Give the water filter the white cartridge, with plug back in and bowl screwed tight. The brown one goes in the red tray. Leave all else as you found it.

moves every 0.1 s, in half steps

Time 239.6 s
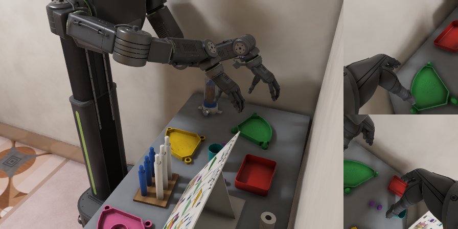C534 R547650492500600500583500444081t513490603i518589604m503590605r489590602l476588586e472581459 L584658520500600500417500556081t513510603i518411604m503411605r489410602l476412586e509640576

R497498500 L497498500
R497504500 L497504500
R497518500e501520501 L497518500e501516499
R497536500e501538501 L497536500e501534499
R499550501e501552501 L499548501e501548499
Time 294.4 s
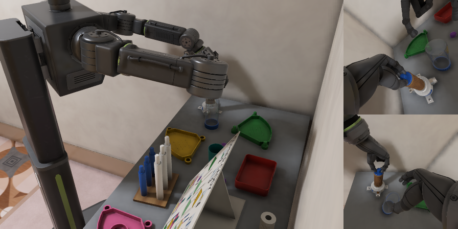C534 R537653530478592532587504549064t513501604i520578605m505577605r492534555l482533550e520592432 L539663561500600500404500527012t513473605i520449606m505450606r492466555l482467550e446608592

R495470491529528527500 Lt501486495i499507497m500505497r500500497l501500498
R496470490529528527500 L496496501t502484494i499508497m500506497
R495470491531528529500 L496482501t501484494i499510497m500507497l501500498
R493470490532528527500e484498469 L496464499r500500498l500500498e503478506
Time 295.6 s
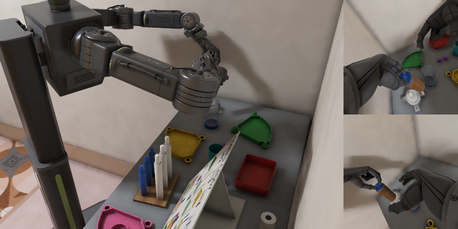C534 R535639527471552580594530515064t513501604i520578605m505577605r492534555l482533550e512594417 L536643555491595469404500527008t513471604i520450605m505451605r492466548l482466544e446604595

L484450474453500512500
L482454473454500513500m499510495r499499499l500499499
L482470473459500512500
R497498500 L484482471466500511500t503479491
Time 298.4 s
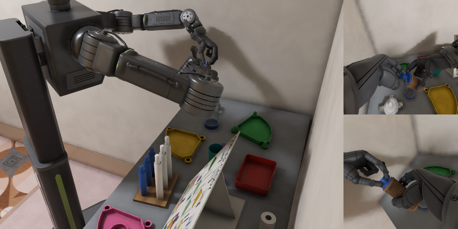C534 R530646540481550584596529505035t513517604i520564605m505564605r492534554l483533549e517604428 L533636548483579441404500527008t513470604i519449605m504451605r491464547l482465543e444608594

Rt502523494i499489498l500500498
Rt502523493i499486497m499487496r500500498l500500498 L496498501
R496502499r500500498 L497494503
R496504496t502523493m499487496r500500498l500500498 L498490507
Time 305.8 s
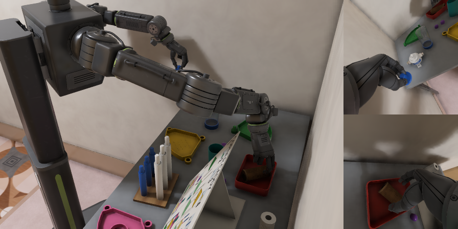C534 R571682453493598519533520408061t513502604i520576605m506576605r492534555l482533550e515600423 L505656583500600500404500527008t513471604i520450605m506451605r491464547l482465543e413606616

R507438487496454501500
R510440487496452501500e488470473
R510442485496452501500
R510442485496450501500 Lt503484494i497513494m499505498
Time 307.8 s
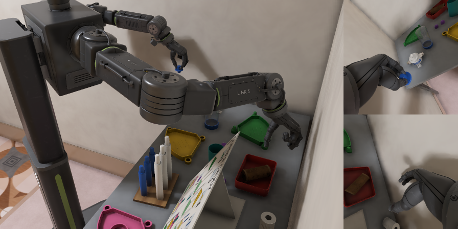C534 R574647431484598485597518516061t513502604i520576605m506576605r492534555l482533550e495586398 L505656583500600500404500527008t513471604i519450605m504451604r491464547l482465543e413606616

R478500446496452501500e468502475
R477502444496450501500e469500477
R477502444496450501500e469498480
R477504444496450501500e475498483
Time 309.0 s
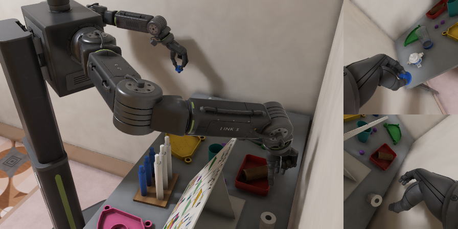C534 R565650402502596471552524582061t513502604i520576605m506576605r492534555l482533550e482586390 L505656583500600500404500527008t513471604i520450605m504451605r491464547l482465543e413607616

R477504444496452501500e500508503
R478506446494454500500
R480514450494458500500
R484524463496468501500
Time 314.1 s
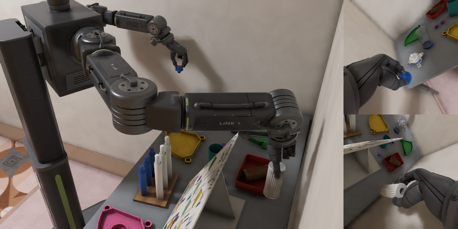C534 R561635397510595469524528593034t513518604i520565605m506563605r492534548l482534543e481585389 L505656583500600500404500527008t512471604i520450605m505451605r491464547l482465543e413607616

R486422594500500500500e494456500
R482454620
R481480633
R479492637
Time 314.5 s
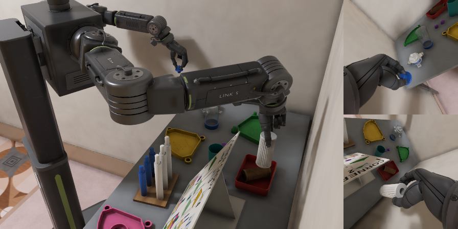C534 R559627416510594469524528593034t513518604i520565605m506563605r492534548l482534543e479579389 L505656583500600500404500527008t512471604i520450605m506450605r491464547l482465543e413607616

R479498637
R478500638t502519495m499489496r500501499l500501499
R478500638
R478500638501502501500
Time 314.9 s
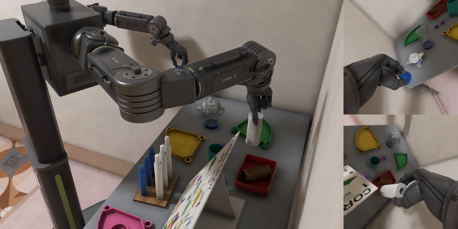C534 R556627438510594469524528593034t513518604i520565605m505563605r492535547l482535543e484579391 L505656583500600500404500527008t512471604i520450605m506450605r491464547l482465543e413607616

R478498638
R480498638
R479498637 Lt504484494
R479498637
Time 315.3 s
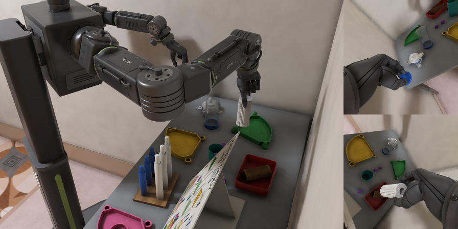C534 R553628461509594469525528593034t513518604i520565605m505563605r492535547l482535542e494583397 L505656583500600500404500527008t512471604i520450605m506451605r491464547l482465543e413607616

R478498635
R478498635
R479498637e578524581
R479498637e573520588
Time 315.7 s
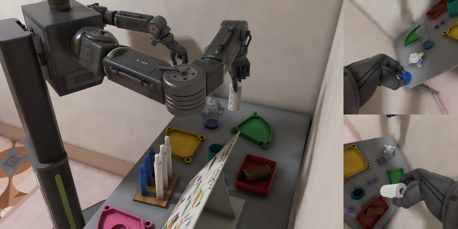C534 R550628484509595469525528593034t513518604i520565605m505563605r492535547l482535542e506588409 L505656583500600500404500527008t513471604i520450605m506451605r491464547l482465543e413607616

R479498637501502499500e572502598
R478498635e566492603
R478502635e560478606
R479508634e553466610 Le500500500
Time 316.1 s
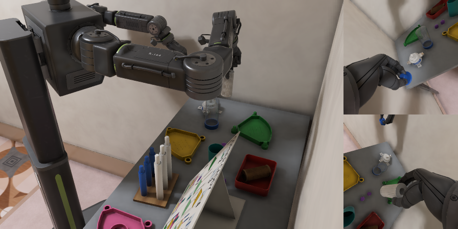C534 R547628507509595469526528592034t513518604i520565605m505563605r492535547l482535542e518587425 L505656583500600500404500527008t513471604i520450605m506451605r491464547l482465543e413607616

R481520633e545468615
R482532628e536484612
R481546624e529504617
R481560618e521518614
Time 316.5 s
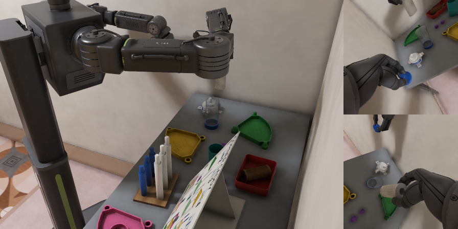C534 R544634529509594468526528592034t513518604i520565605m505563605r492535547l482535542e524584444 L505656583500600500404500527008t513471604i520450605m506451605r491464547l482465543e413607616

R481570616
R482572614
R482574611
R482574611
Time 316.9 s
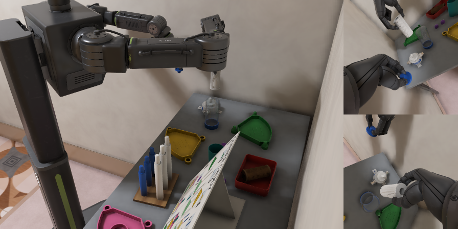C534 R541646548509594468526528592034t513518604i520565605m505563605r492535547l482535542e526589463 L505656583500600500404500527008t513471604i520450605m506451605r491464547l482465543e413607616

R484572599
R487568579
R491562551501502499500
R495556524
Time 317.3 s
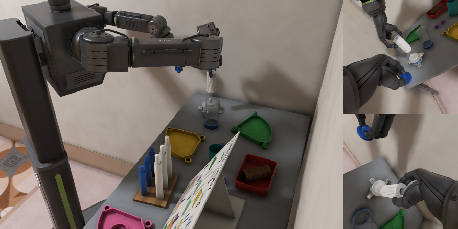C534 R539657561509594468526528592034t513518604i520565605m505563605r492535547l482535542e523595478 L505656583500600500404500527008t513471604i520450605m506451605r491464547l482465543e413607616

R498542507
R499524499t500519495r499501500
hold
hold
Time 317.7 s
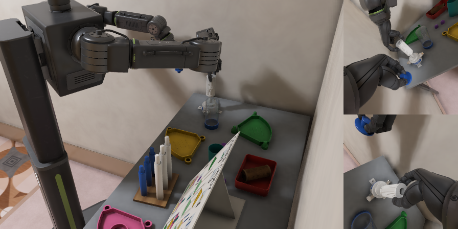C534 R539661561510594469527528592034t512518604i520565605m505563605r491536547l482535542e522598480 L505656583500600500404500527008t513471604i520450605m506451605r491464547l482465543e413607616

R499500499
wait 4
R499498496
R500498494 Lt504483494m500505498
hold
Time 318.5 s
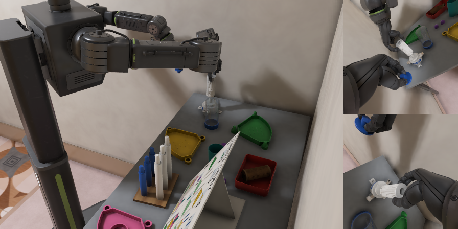C534 R540661561510595469527528592034t512518604i520565605m505563605r491536547l482535542e522598480 L505656583500600500404500527008t513471604i520450605m506451605r491464547l482465543e413607616

hold
hold
R496510496507500499500
R494524494511500497500
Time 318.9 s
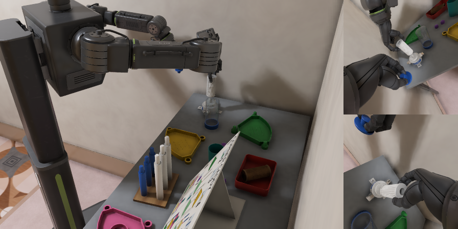C534 R540662561510595469527527592034t512518604i520565605m505563605r491536547l482535542e522599479 L505656583500600500404500527008t514471604i520450605m506451605r491464547l482465543e413607616

R496536493511500497500
R497540494
R499540496
R499534499501500499500
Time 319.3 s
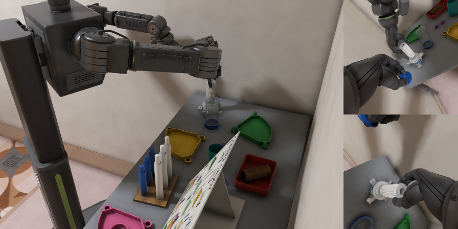C534 R539668561511596474527522594034t512518604i520565605m505563605r491536547l482535542e522602477 L505656583500600500404500527008t514471604i520450605m506451605r491464547l482465543e413607616

R499524499
hold
R497502497
hold
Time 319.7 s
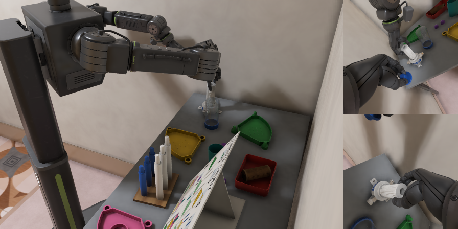C534 R539671561511596475527522594034t512517604i520565605m505563605r491536547l482535542e522604478 L505656583500600500404500527008t514471604i520450605m506451605r491464547l482465543e413607616

Rt502519495m501490497
hold
Rt501510498i499494499m500495498
Rt499500500i499500500m499500500
Rt500499500i500501500m499501500
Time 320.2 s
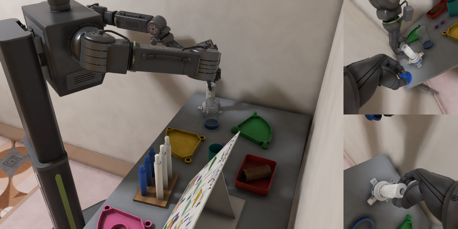C534 R539671561511596474527522594036t512516604i519565605m505564605r491536547l482535542e522604478 L505656583500600500404500527008t514471604i520450605m506451605r491464547l482465543e413607616

Rt500499500i500502500m500502500
Rt500498500i500502500m500502500
Rt500498500i500503500m500503500
Rt500497500i500503500
Rt500496500i500502500r500499501l500500501
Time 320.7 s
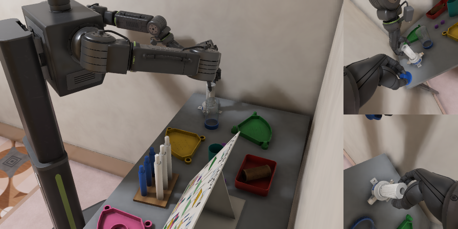C534 R539671561511596474527522594042t512513604i520569605m505567605r491536547l482535542e522604477 L505656583500600500404500527008t514471604i520450605m506451605r491464547l482465543e413607616

Ri500499500l501498502
Rr500498505l500499503
R499490499t501494500i500503500m501505500r500499504l501498505
R499476499i500505500m501506500
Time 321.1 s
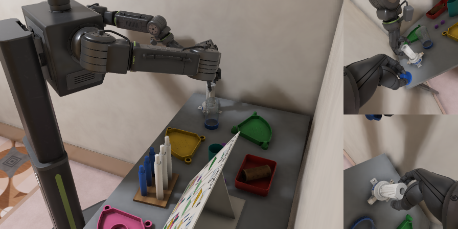C534 R539671561511596474527522594048t512509604i520570605m505569605r491534551l482533547e522604477 L505656583500600500404500527008t514471604i520450605m506451605r491464547l482465543e413607616

R497454494501498501500r500500502
R497434489501496501500r500500502l500500502
R496424473506488503500t500496500i500503500m500504500 L504498493
R495424452510478507500t500491500i500508500m500509500r500500502 L517498486
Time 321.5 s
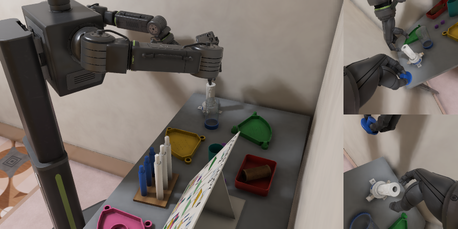C534 R539660558511597477523520595058t513504604i520574605m506575605r491534554l482533549e523600474 L505656583500600500404500527008t514471604i520450605m506451605r491464547l482465543e413607616

R497430433514468512500l500500501 L537496472e544496482
R496440421517462514500r500500502 L559494457
R497462416518460513500i500502500 L580494445
R496490415520460515500 L592494437
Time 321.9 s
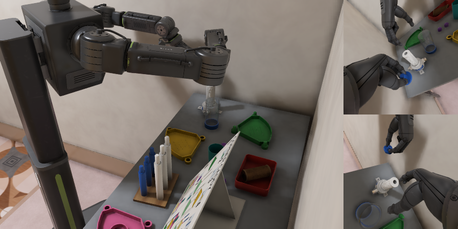C534 R539652546508599488501512599072t513497604i520581605m506582605r491534555l482533550e525597458 L516656576500600500404500527008t514471604i520450605m506451605r491464547l482465543e422607612

R496518415517460514500 L599492433
R496536415517460514500 L602490430
R496546426515466513500 L597490434
R497544448511476509500 L586492439
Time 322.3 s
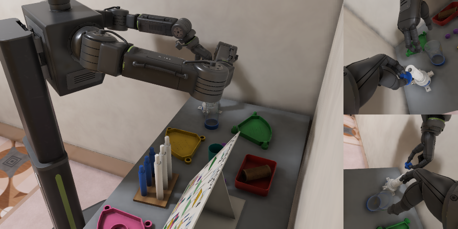C534 R538657534502600498479502598072t513497604i520582605m506582605r491534556l482533550e523601443 L533654565499600500404499527008t514471604i520450605m506451605r491464547l482465543e439607601

R496532470 L564500455
R496518487 L537514472
L516520490
L501516499
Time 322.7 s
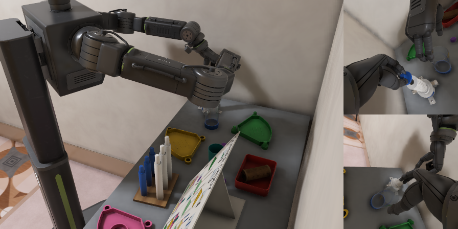C534 R538661531500600500476500597072t513497604i520582605m506582605r491534556l482533550e521603440 L540657561500600500404500527008t514471604i520450605m506451605r491464547l482465543e447607592

hold
hold
hold
Lt502483493i497512495m499505497
hold
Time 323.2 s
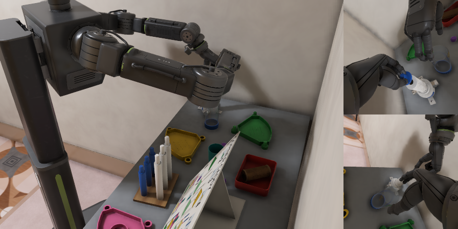C534 R538661531500600500476500597072t513497604i520582605m506582605r491534556l482533550e521603440 L540657560500600500404500527008t514471604i520450605m506451605r491464547l482465543e447608592

R496498504
L496496501
hold
R496498501 Li499512496
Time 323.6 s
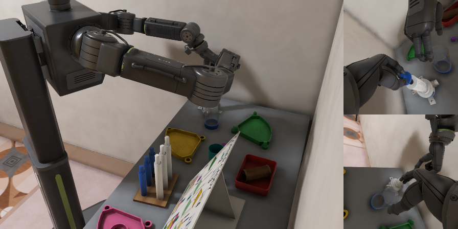C534 R538661531500600500476500597072t513497604i520582605m506582605r491534556l482533550e521603441 L540657561500600500404500527008t513471604i519450605m505451605r491464547l482465543e447608592

hold
hold
R497512500 L494504503e503496500
R500528500t500504500i500497500m500496500 L490510504t502483494i497513495m500506498
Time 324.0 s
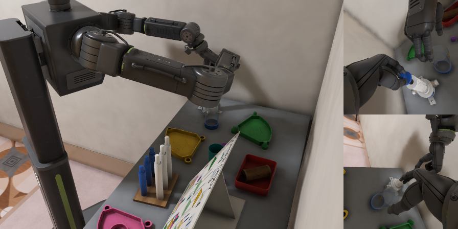C534 R538661531500600500476500597072t513497604i520582605m506582605r491534556l482533550e521603441 L540657561500600500404500527008t513471604i520450605m505451605r491464547l482465543e447608592

R500546500t500505501i500498501m500497501e500516514 L490514504
R500554500t500511501i500495501m500494501r500500498l501500499 L493514501
R500552500500500500500t500505500i500496500r501500500l501500500 L496514501
R499544501t500508500i500491500m500491500 L497516500
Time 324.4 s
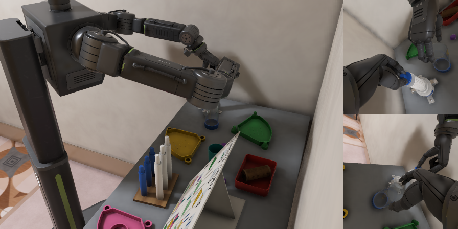C534 R538669531500600500476500597059t513505605i520577606m506577606r492534555l482533549e521606442 L539660561500600500404500527008t513471604i519449605m505451605r491464547l482465543e446608592

R497528500t500502499i500492499m500490499r500500501 L497520500
Rt500503500i500492500m500495500 L497522500
R497504500i500502500m500499500 L496526501
Rt500513500i499500500m500497500r500500498l500500499 L496530501
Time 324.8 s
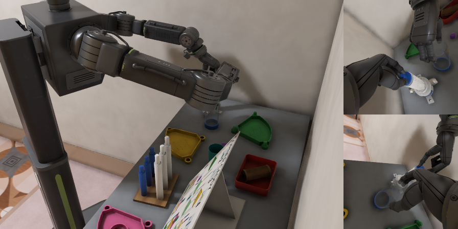C534 R538673531500600500476500597053t513505604i520571606m506571605r492534555l482533550e521608443 L539662561501600500404501527008t513471604i519450605m505451605r491464547l482465543e446610592

Rt501521498i500496500m500492499l500500498 L497536503
Rt502523497i500492499m500490498r500500497 L497540503t502481492i499510496m500508496
Rt502522497i500490500m499488498l501500498 L497536503
Ri499489499m499487497r500500498l501501498
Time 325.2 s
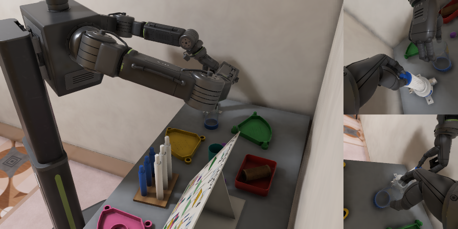C534 R538673531500600500476500597051t513509605i520572605m505572605r492534553l482533548e521608443 L539664561501600500404501527008t513471604i519450605m505451605r491464547l482465543e446611591

Rr500500498
Ri499490499r500500498l500500498
hold
Rr500500498l500500498
L496526501t501490497i499505498m500504498
